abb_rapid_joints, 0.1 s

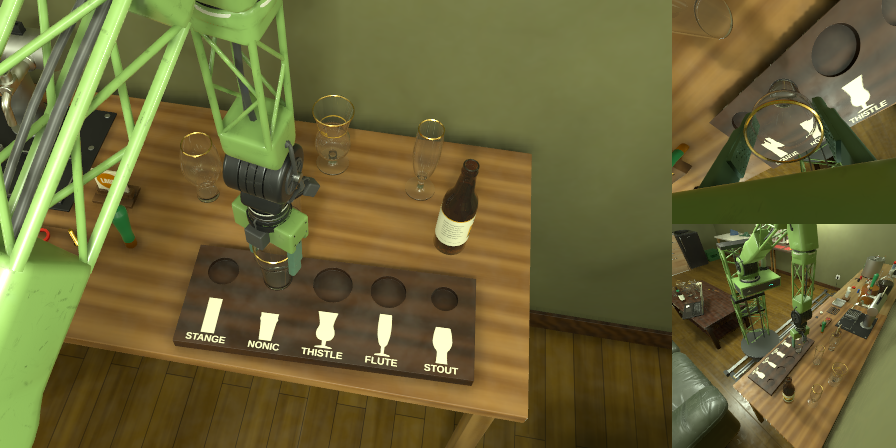R joints -2 53 124 -4 4 11, 711 24 95, 0 0 -100, -9 -100 0, 69. Torso joints 816. Camera 246 -319 1049, 50 25 -83, 46 -89 1
MoveAbsJ [-2.2,53.1,123.6,-3.8,3.5,11.2], vmax, fine, tool0;
g_MoveTo 69.5;
Set_torso [815.6];

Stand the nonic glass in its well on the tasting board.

MoveAbsJ [-2.2,53.4,123.5,-4.2,3.2,11.6], vmax, fine, tool0;
g_MoveTo 59.7;
